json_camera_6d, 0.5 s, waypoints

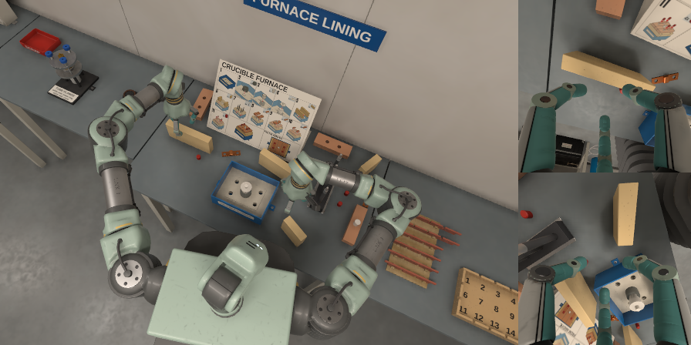R 118 94 1109, -5 46 89, -100 5 -8, 60, tips 0 -38 147, 33 19 147, -33 19 146. L -294 -184 1217, -6 45 89, 91 -35 23, 60, tips 0 38 146, 33 -19 146, -33 -19 146. Base. Camera 1953, 6 -45 -89
{"right": {"position": [0.118, 0.094, 1.109], "rotation": [0.085, 0.888, -0.452, -0.995, 0.053, -0.082], "gripper": 0.060, "thumb": [0.000, -0.038, 0.147], "index": [0.033, 0.019, 0.147], "middle": [-0.033, 0.019, 0.146]}, "left": {"position": [-0.294, -0.184, 1.217], "rotation": [-0.415, -0.823, 0.389, 0.908, -0.348, 0.233], "gripper": 0.060, "thumb": [0.000, 0.038, 0.146], "index": [0.033, -0.019, 0.146], "middle": [-0.033, -0.019, 0.146]}, "base": [0.000, 0.000, 0.000]}

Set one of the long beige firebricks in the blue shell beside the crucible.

{"right": {"position": [0.293, 0.165, 1.071], "rotation": [0.084, 0.890, -0.449, -0.995, 0.049, -0.089], "gripper": 0.061, "thumb": [0.000, -0.038, 0.147], "index": [0.034, 0.019, 0.147], "middle": [-0.033, 0.019, 0.146]}, "left": {"position": [-0.282, -0.175, 1.245], "rotation": [-0.883, -0.441, 0.160, 0.465, -0.778, 0.421], "gripper": 0.060, "thumb": [0.000, 0.037, 0.146], "index": [0.033, -0.019, 0.146], "middle": [-0.033, -0.019, 0.146]}, "base": [0.000, 0.000, 0.000]}
